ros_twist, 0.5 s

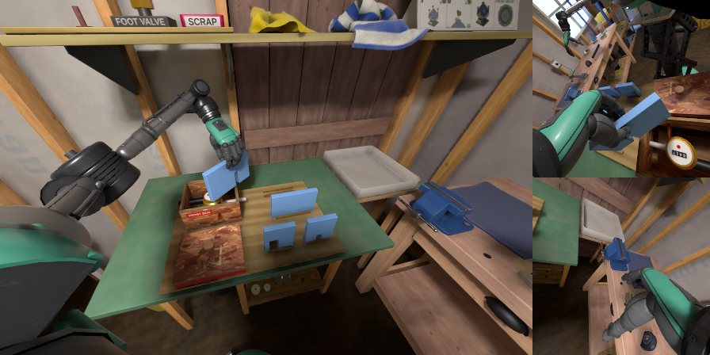R 397 -417 275, 0 0 -100, 100 0 0, 96, tips 15 -12 123, 21 106 124, 4 106 125, -13 107 122, -28 104 102. L 496 332 251, -1 -2 -100, 36 93 -2, 14, tips 16 -32 124, 21 -62 125, 4 -61 125, -12 -60 122, -27 -60 109. Base. Camera 92 31 571, 73 29 -62, 36 -93 -1

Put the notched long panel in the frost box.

right_twist: {linear: {x: 0.000, y: 0.000, z: 0.000}, angular: {x: 0.00, y: 0.00, z: 0.00}}
right_gripper: {position: 0.096}
right_thumb: {thumb_x: 0.000, thumb_y: 0.000, thumb_z: 0.000}
right_index: {index_x: 0.000, index_y: 0.000, index_z: 0.000}
right_middle: {middle_x: 0.000, middle_y: 0.000, middle_z: 0.000}
right_ring: {ring_x: 0.000, ring_y: 0.000, ring_z: 0.000}
right_little: {little_x: 0.000, little_y: 0.000, little_z: 0.000}
left_twist: {linear: {x: -0.073, y: 0.054, z: -0.004}, angular: {x: 0.01, y: 0.00, z: -0.70}}
left_gripper: {position: 0.000}
left_thumb: {thumb_x: 0.000, thumb_y: 0.000, thumb_z: 0.000}
left_index: {index_x: 0.000, index_y: 0.000, index_z: 0.000}
left_middle: {middle_x: 0.000, middle_y: 0.000, middle_z: 0.000}
left_ring: {ring_x: 0.000, ring_y: 0.000, ring_z: 0.000}
left_little: {little_x: 0.000, little_y: 0.000, little_z: 0.000}
cmd_vel: {linear: {x: 0.000, y: 0.000}, angular: {z: 0.000}}
